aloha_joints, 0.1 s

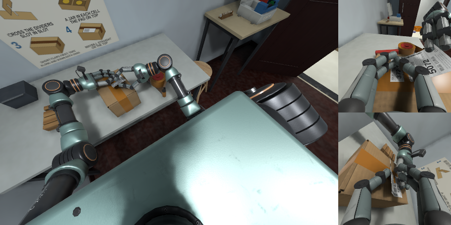R joints 15 4 102 75 -80 -27, 547 -37 165, 29 93 -21, 56 1 83, 15, tips 0 -17 146, 12 15 146, -12 16 147. L joints 39 -4 61 73 -86 12, 631 -20 140, 8 -97 -24, -100 -8 0, 0, tips 0 6 145, 12 -3 146, -12 -2 145. Torso joints 609. Base. Camera 105 -34 590, 37 -24 -90, -54 -84 0
[0.680, -0.062, 1.073, 1.267, -1.503, 0.202, 0.00, 0.000, 0.006, 0.145, 0.012, -0.003, 0.146, -0.012, -0.002, 0.145, 0.266, 0.062, 1.775, 1.306, -1.393, -0.477, 0.12, 0.000, -0.017, 0.146, 0.012, 0.015, 0.146, -0.012, 0.016, 0.147, 0.609, 0.000, 0.000, 0.000]

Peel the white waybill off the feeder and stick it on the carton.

[0.681, -0.061, 1.067, 1.263, -1.503, 0.200, 0.00, 0.000, 0.004, 0.145, 0.012, -0.002, 0.145, -0.012, -0.001, 0.146, 0.266, 0.063, 1.775, 1.306, -1.393, -0.476, 0.12, 0.000, -0.016, 0.145, 0.012, 0.015, 0.146, -0.012, 0.016, 0.147, 0.609, 0.000, 0.000, 0.000]
